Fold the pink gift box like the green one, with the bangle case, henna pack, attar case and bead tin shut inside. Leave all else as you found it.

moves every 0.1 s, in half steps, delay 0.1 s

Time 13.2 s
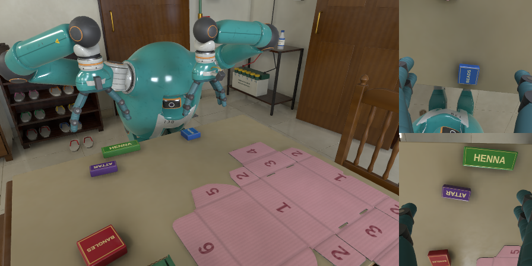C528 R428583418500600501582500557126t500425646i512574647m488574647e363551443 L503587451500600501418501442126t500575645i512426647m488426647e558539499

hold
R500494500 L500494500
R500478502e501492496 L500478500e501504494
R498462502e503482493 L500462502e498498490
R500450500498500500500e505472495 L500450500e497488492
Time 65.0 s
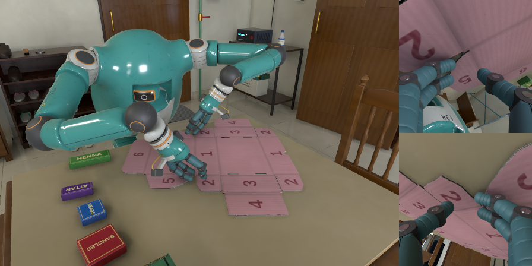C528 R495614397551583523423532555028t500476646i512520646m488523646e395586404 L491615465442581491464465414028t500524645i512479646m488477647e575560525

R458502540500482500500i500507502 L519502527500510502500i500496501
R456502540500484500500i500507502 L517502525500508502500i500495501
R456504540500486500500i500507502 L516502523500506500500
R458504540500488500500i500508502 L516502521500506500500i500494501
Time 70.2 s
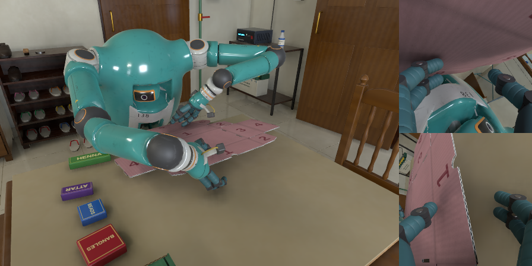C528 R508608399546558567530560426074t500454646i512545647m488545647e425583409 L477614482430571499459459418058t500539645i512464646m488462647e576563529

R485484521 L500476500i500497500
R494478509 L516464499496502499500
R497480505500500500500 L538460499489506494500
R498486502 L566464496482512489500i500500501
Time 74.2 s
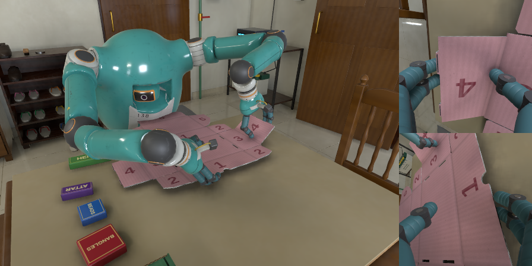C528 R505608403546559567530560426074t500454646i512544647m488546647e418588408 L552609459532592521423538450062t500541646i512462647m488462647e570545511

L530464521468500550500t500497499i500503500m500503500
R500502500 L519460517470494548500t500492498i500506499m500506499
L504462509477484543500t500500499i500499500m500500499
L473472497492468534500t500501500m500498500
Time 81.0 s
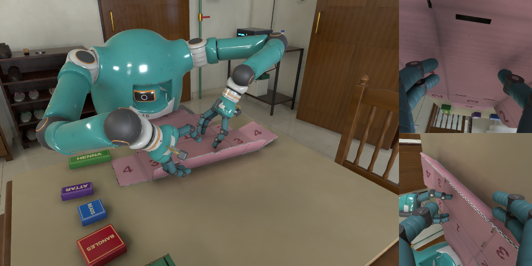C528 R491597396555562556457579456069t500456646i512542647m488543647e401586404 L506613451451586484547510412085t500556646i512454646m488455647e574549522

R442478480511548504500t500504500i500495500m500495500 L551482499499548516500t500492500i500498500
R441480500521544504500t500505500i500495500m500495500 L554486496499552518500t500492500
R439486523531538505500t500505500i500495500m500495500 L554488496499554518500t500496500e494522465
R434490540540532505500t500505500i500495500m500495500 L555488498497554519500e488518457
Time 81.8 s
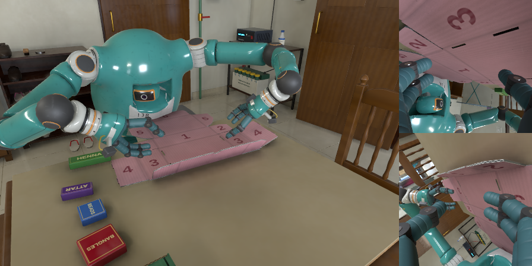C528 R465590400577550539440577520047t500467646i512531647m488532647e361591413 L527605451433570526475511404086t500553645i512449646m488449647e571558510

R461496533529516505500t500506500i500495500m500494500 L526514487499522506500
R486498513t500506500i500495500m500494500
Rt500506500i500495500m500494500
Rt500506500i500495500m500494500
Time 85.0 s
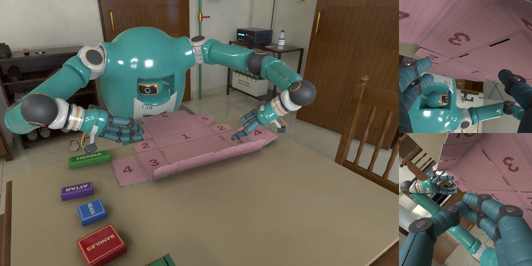C528 R456588408581543540442569543000t500496645i512505646m488504647e362589436 L533606449435567536458509410086t500553645i512449646m488449647e554563500

R507500481 L503500485500498500500 B492506496
R505502485 L502500487e478490482 B493505496
R504500487500498500500 L502502489e478486482 B494504497
R502500489 L501500492e481486487 B495503498
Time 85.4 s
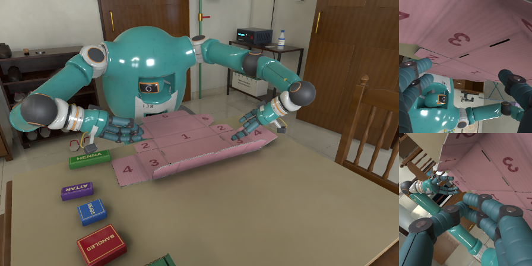C528 R456588408581543539442569543000t500496645i512505646m488504647e365588440 L533606449435567537458509410086t500553645i512449646m488449647e549562499

R503500491 L501502496
R501498496 L502498498 B499501499
hold
hold
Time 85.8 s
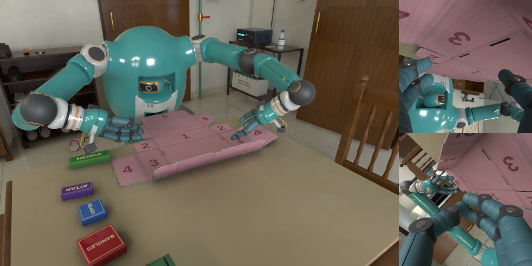C528 R456588408581543540442569543000t500496645i512505646m488504647e366587441 L533606449435567537458509410086t500553645i512449646m488449647e546560498

hold
hold
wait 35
R474502537522502500500 L502526500
R448504574545502502500 L504548501500498500500
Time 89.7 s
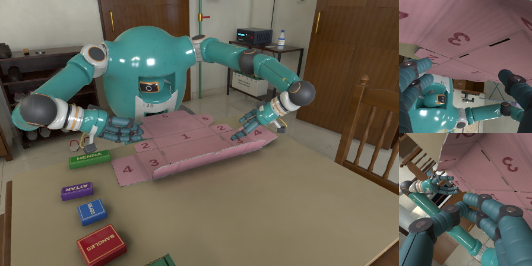C528 R456588408581543540442569543000t500496645i512505646m488504647e366587441 L533606449436567537457509410086t500553645i512449646m488449647e546560497

R435504591555502502500 L502552502
R435502593555502502500 L502538502
R437504593555504502500 L500528500
R439506592555504500500 L500518500
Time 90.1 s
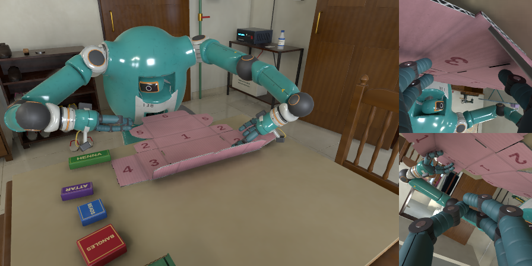C528 R444588425582528551442548566000t500496645i512505646m488504647e350592451 L533616449435567537458509410086t500553645i512449646m488449647e544566496

R443516592551504499500
R451528590546504498500
R459540589540506495500 Li500501501
R465550588535510494500
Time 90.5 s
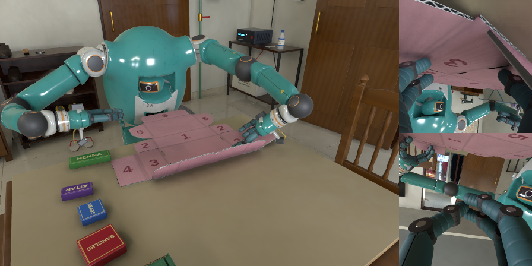C528 R432591445584508554446521581000t500496645i512505646m488504647e334597469 L533616449435567536458508409086t500552645i512448646m488449647e543567496

R472560582529510493500 Lt500501501
R479570577525510491500
R486580557521508490500 Li500501502
R492588536516506489500
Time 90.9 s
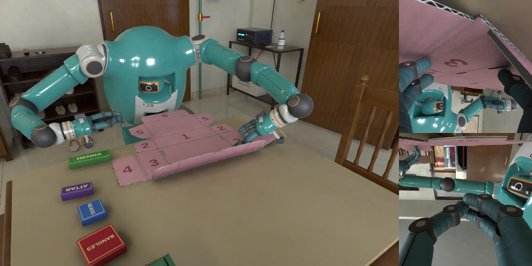C528 R425603463588491547453505588000t500496645i512505646m488504647e325605492 L533616449435567536458508409086t500552646i512449646m488449647e543567496

R501596518512502488500
R514594510508500488500 Lt500501500
R537574514504500491500
R559552522503500493500
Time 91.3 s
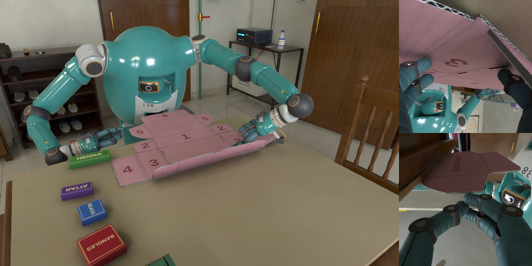C528 R425622468588479543456500590000t500496645i512505646m488504647e331616501 L533616449435567536458508410086t500552646i512449647m488449647e543567496

R577526535
R591508543 Lt500502500
R598500547e542536507
R598498547e546536506 Li500500501
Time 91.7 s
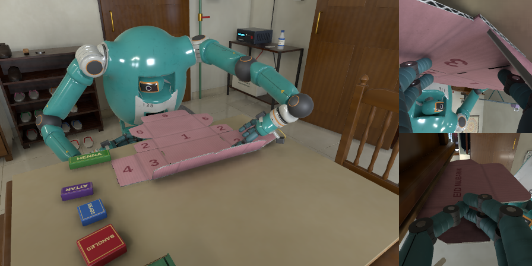C528 R441629476587475543456500590000t500496645i512505646m488504647e340625502 L533616449435567536458508410086t500552646i512449647m488449647e543567496

R593496544 Li500499500
R589492541
R575482535498502502500
R560472526
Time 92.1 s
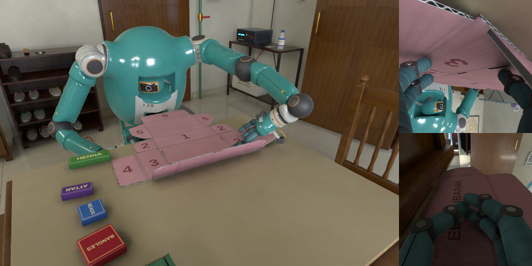C528 R461628485587475543456500590000t500496645i512505646m488504647e350633503 L533616449435567536458508410086t500552646i512449647m488449647e543567496

R544460517499504504500 Lt500502499
R530448509499504504500
R516440501499504506500
R511434496497506509500 Lt500502500
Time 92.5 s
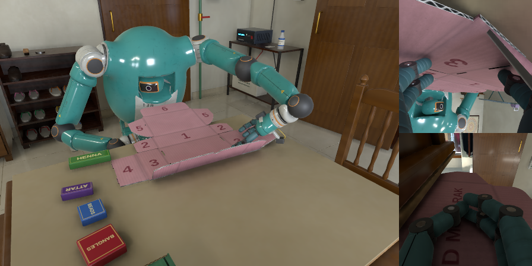C528 R471620490588478541458500591000t500496645i512505646m488504646e353634499 L533616449435567536458508410086t500552645i512449646m488449647e543567496

R508436490494504513500
R507440484491502520500
R508446476487502527500t500510495i500492497m500491496
R509452470484502533500t500518489i500486493m500485492e488392364 Lt500502501
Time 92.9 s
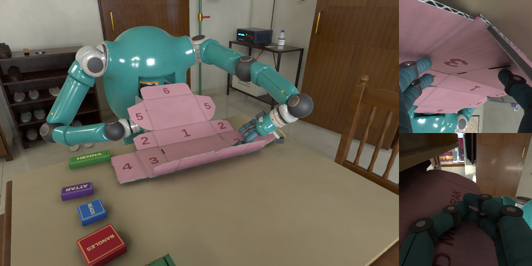C528 R473607488591489540460499592000t500496645i512505646m488504646e349626485 L533616449435567536458508410086t500552645i512449647m488449647e543567496

R512464463484502537500t500520488i500484492m500483491
R514476455485502539500t500518490i500486493m500485492
R519488446483502540500t500518489i500486493m500484492
R520500440483502540500t500515491i500488494m500486493
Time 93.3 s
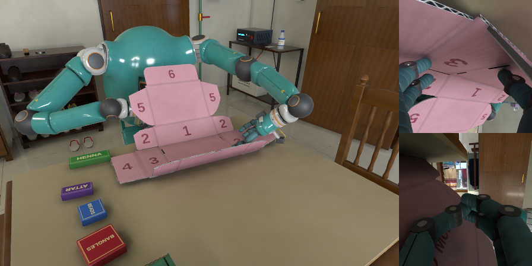C528 R476599481591517539461500592000t500499643i512503645m488502646e349602458 L533616449435567536458508409086t500552646i512449647m488449647e543567496

R521508435485504539500t500512494i500491496m500489495
R519512434485504539500t500506496i500495498m500494497 Lt500503500
R515516436485504541500t500501499i500499500m500498499
R513518439485504539500t500497500i500503500m500501500
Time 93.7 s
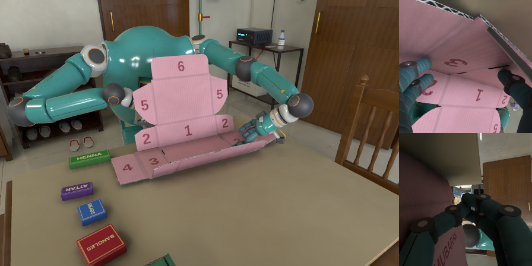C528 R479601468583546533463500593000t500499644i512503646m488502646e357588445 L533616449435567536458508409086t500552646i512449647m488449647e543567496

R512518445487502531500i500502500
R510516452492502522500t500499500i500501500
R509514460497502515500
R510512466497500509500 Li500499500
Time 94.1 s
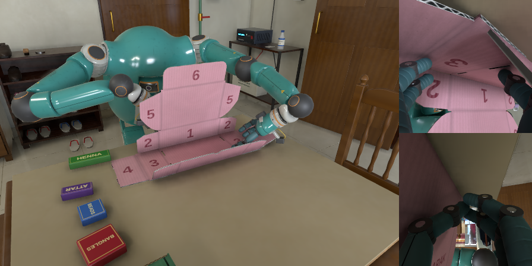C528 R481604457571566526465500594000t500497644i512505646m488504646e367582439 L533616449435567536458508409086t500552646i512449647m488449647e543567496

R510510468499498506500
R510508468499498504500
R510508468499498504500i500499500
R511508470499500504500
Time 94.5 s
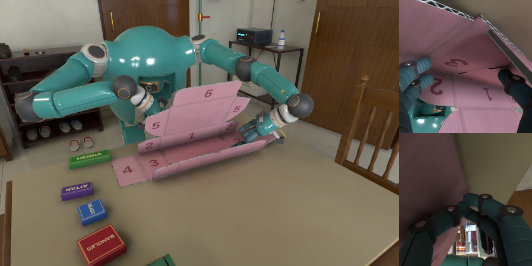C528 R483606450567570525464500593000t500497644i512505646m488504646e371581438 L533616449435567536458508409086t500552646i512449646m488449647e543567496

R508508476
R505506485500498502500
R501502494
R494500501498498498500
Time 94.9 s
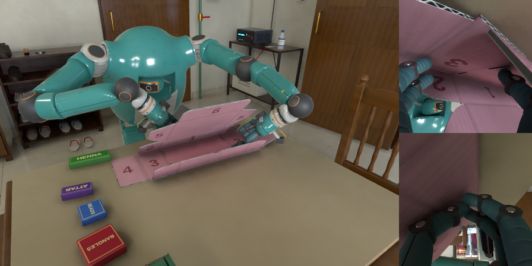C528 R484608445565572525464500593000t500497644i512505646m488504646e373581437 L533616449435567536458508409086t500552646i512449646m488449647e543567496

R484496511495496497500
R473494521493492495500
R468494524493490493500
R466496524492490491500
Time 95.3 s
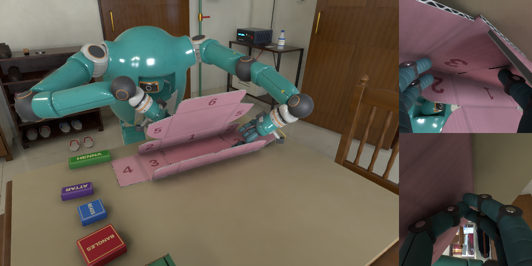C528 R481607447566571525461504592000t500496644i512505646m488504646e369580438 L533616449435567536458508409086t500552646i512449646m488449647e543567496

R463502521492488489500
R463508519492484487500
R462512515491482485500
R461516511493480483500 Lt500503500
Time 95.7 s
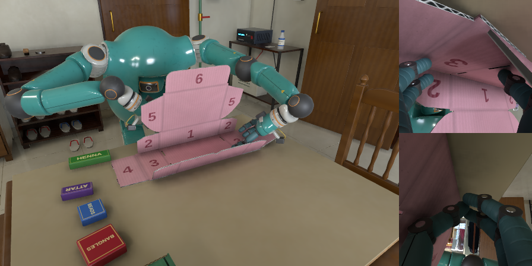C528 R473606452569567526454514587000t500496644i512505646m488504646e359580442 L533616449435567536459508409086t500552646i512449646m488449647e543567496

R459518507493480483500 Li500499501
R458518502493482485500
R457514496494482489500
R455512488495484493500i500499500
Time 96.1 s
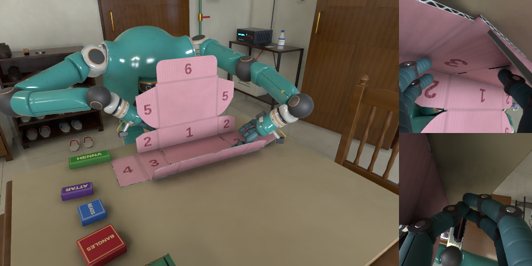C528 R464609454573561532445525579000t500496644i512505646m488504646e348581449 L533616449435567536458508409086t500552646i512449646m488449647e543567496

R454510482495486495500
R453508478497486496500
R453508474498486498500 Lt500504499
R455508467496488499500
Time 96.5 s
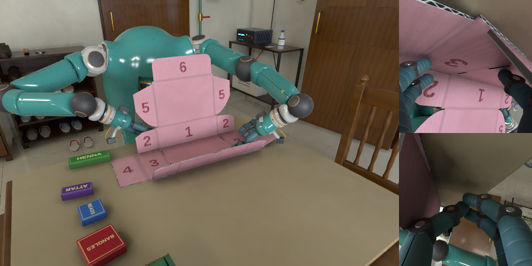C528 R454611451572558537438531572000t500496644i512504646m488504646e341580454 L533616449435567536458508409086t500552646i512449647m488449647e543567496

R464504450493488497500
R479500431491488496500 Lt500503500
R512496431487488494500
R540494442480484491500
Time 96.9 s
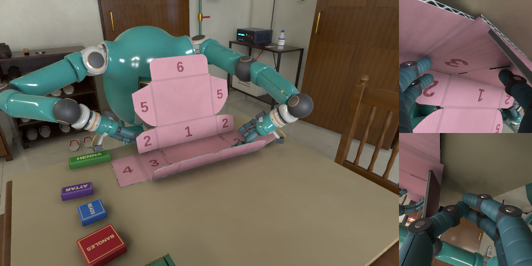C528 R446612441570558541433536564000t500496644i512504646m488504646e340581455 L533616449435567537458509410086t500553645i512449647m488449647e543567496

R555488457472478491500
R556484474464472492500
R553484488460468493500
R547486500460466491500
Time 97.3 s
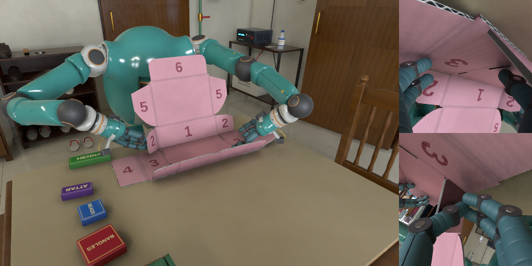C528 R455610432568562540427552544000t500496644i512504646m488504646e352585447 L533616449435567536458509410086t500553645i512449647m488449647e543567496

R543488511459464489500
R537490516463466488500 Lt500503501i500498500
R524494510476480492500t500499500
R511498502t500500499
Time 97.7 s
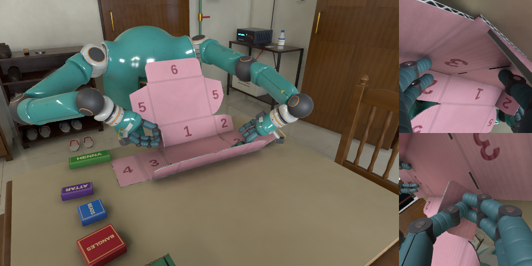C528 R464607434563569537424565507000t500496644i512504646m488504646e362586442 L533616449435567536458509410086t500553645i512449647m488449647e543567496

hold
R502502500502500500500t500501500 Lt500503500
hold
hold
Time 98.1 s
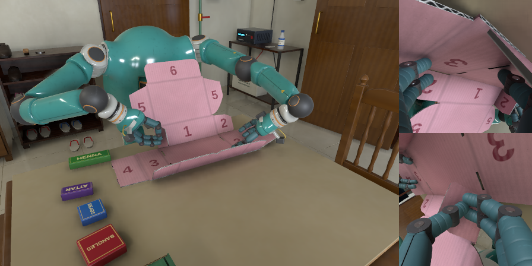C528 R465607434563569537425566503000t500496643i512504646m488504646e363586442 L533616449435567536459508409086t500552646i512449647m488449647e543567496

R517500515485484495500t500500499
R534500532472470489500
R538504542471468487500
R530510541477476488500t500501500 Lt500504499
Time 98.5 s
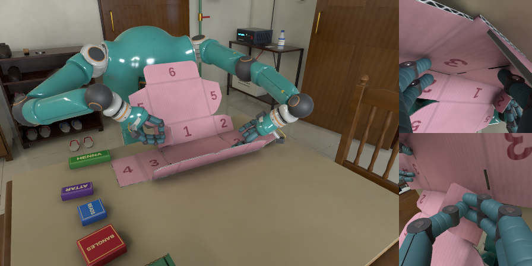C528 R468606438561570536429569488000t500496643i512504646m488504646e365587441 L533616449435567536459508409086t500552646i512448646m488449647e543567496

R523514537486484490500
R517516529491490496500t500501500
R511508516496494499500
R506496501
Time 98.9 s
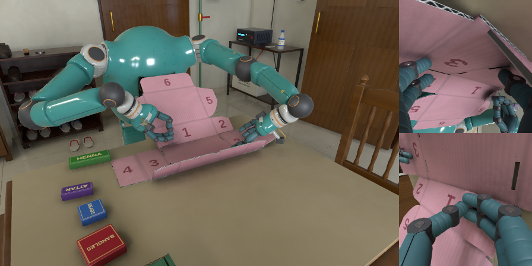C528 R473609446561571536436571470000t500496644i512504646m488504646e368590441 L533616449435567536458508410086t500552645i512449646m488449647e543567496

R507474482
R509452470 Li500498501
R508428466
R505418469 Lt500504500
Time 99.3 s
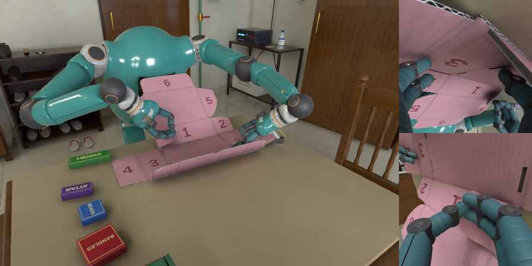C528 R475603443561571536437571469000t500496644i512504646m488504646e371587439 L533616449435567536458508410086t500552645i512449646m488449647e543567496

R502444479
R501480492
Rm500499500 Lt500503501
Rt500501500
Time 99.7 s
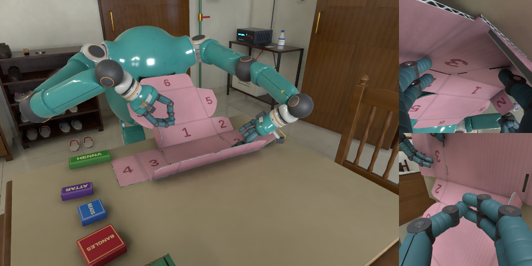C528 R475592439561571536437571469000t500496644i512504646m488504646e374581437 L533616449435567536458509410086t500553645i512449647m488449647e543567496

hold
hold
R502502498
R504504497
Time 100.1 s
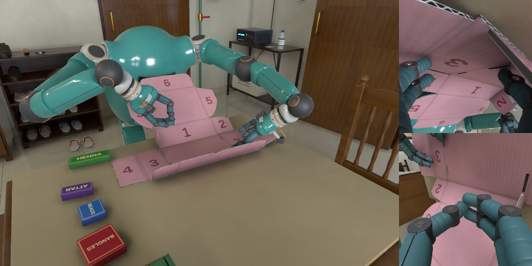C528 R475592439561571536437571469000t500496644i512504646m488504647e374581437 L533616449435567536458508409086t500552646i512449647m488449647e543567496

hold
Lt500504499
hold
hold
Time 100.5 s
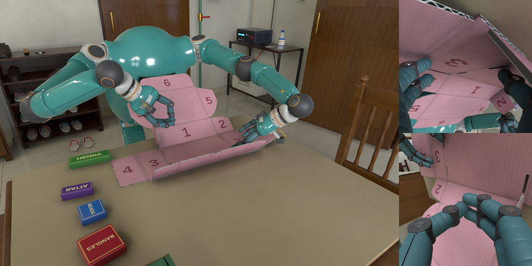C528 R475592439561571536437571469000t500496644i512504646m488504647e374581437 L533616449435567536458508409086t500552646i512449647m488449647e543567496

R496500476493494493500 L500490500t500493500i500507500m500509500
R492498455483486487500 L500462502t500488500i500511500m500512500
R490498447481484485500 L499434504m500512500
R489498451481484485500 L497426507t500492500i500511500m500512500
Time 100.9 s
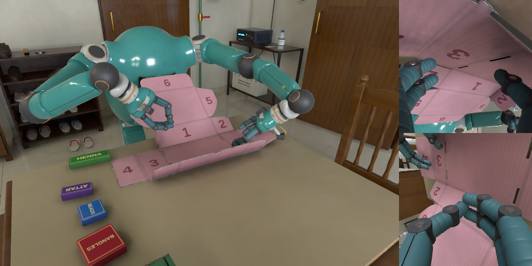C528 R474592433563569535443572459000t500496644i512504646m488504647e374582437 L533611449435567537458509410070t500545646i512456647m488458647e546564497

R489498449481484485500 L494430503500496498500t500496500i500512500m500512500
R490498447479484485500 L491442494499490496500t500494500i500512500m500512500
R492498447479484485500 L487462474499478492500t500489500i500512500m500512500
R491500449481484485500 L484482456498468488500t500488500i500506500m500505500
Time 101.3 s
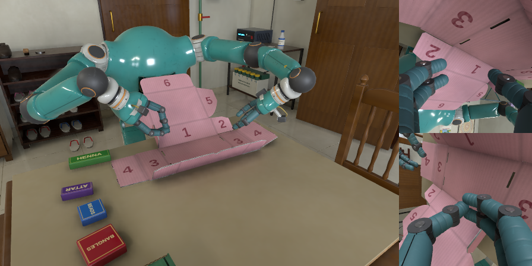C528 R472591421567567532457570443000t500496644i512504646m488504647e374582437 L532597448435569533463509407049t500537646i512469647m488471647e551555502

R491502451481484485500 L482494444498460486500t500488500i500506500m500505500
R491502451479484485500 L481502438498458486500t500496499i500505499m500504499
R491504451479482485500m500498499 L480504436497456484500t500488496i500513497m500513497
R491506453479482485500 L480502435497456484500t500496499i500503499m500502499
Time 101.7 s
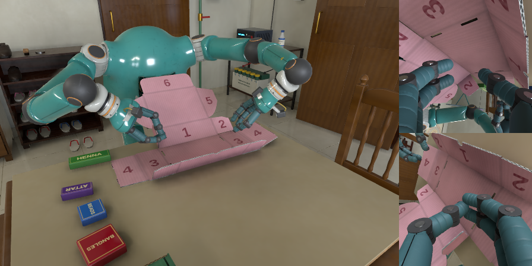C528 R470591411570564531473565429000t500496644i512504646m488504647e376583437 L528596436436576513493510401030t500525645i512477646m488478646e552551502

R492508455479482485500 L482502436497456484500t500490497i500506498m500506498
R492510455479482485500e510500500 L481504438497458484500t500503502i500496501m500495501e489476496
R492510455479482485500e517496495 L480506447498462486500
R490508455479484485500e521496494 L482510455498468488500m500495502
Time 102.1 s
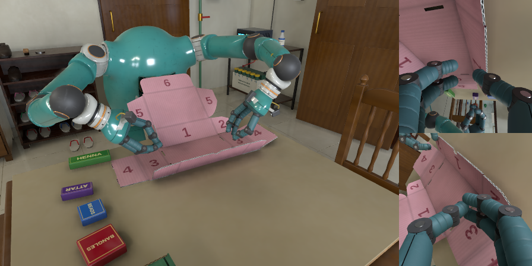C528 R469593401573561531490555417000t500496644i512504646m488504646e379583436 L524597422445583492525507403020t500519644i512481645m488482645e550547501

R493508461482486489500 L486516466498474490500
R494508469484488491500 L488520478499482492500
R497506482491492496500 L492524491499488496500
L494528501
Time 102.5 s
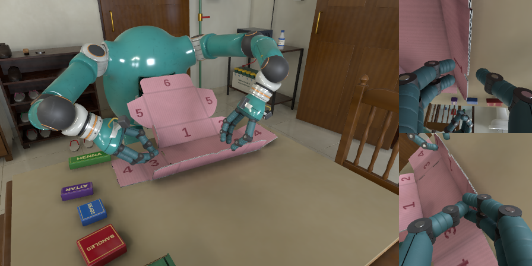C528 R467595393575559531502544410000t500496644i512504646m488504646e383582435 L521601415453586483541504409027t500523645i512479646m488478647e548545500

L496530509
L496528509
L497518507
hold
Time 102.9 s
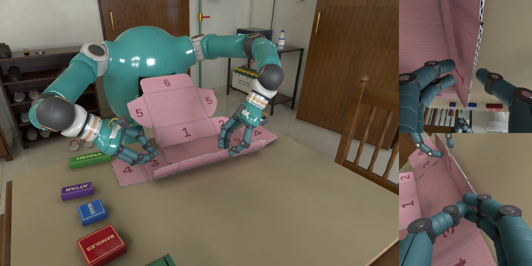C528 R467595393575559531503544410000t500496644i512504646m488504646e384581435 L520607417453586482543504410027t500523645i512479646m488478647e550547502

hold
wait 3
R498498500
hold
hold
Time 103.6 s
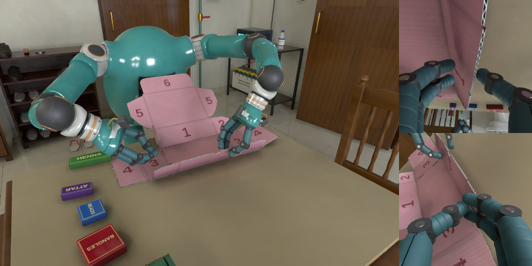C528 R467595393575559531503544410000t500496644i512504646m488504646e384581435 L520607417453586482542504410027t500523645i512479646m488478647e550547502

hold
Lt500496500i500504500m500505500
hold
Lt500496500m500505500
Lt500496500i500504500m500505500
Lt500496500i500504500m500505500
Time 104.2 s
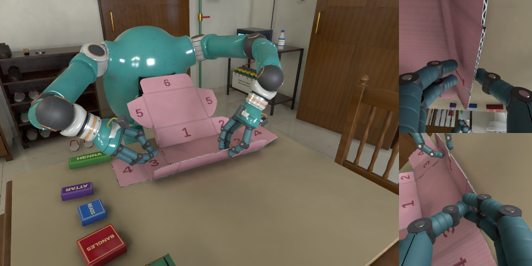C528 R467595393575559531503544410000t500496644i512504646m488504646e384581435 L520607417453586482542504410019t500519645i512482646m488483647e550547502

Lt500496500i500504500m500505500
Lt500496500i500504500m500505500
Lt500496500i500504500m500505500
Lt500496500i500504500m500505500
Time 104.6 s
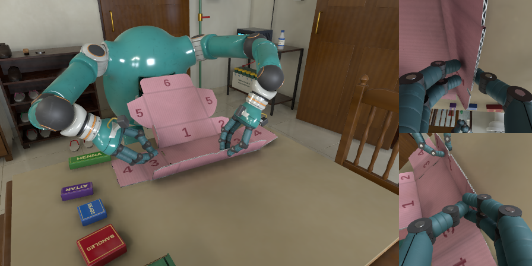C528 R467595393575559531503544410000t500496644i512504646m488504646e384581435 L520607417453586482542504410010t500514645i512486646m488488647e550547502

Lt500501500i500499500m500505500
Lt500496499i500503499m500503499
Lt500487494i500510496m500508496
Lt500479489i500516493m500514492
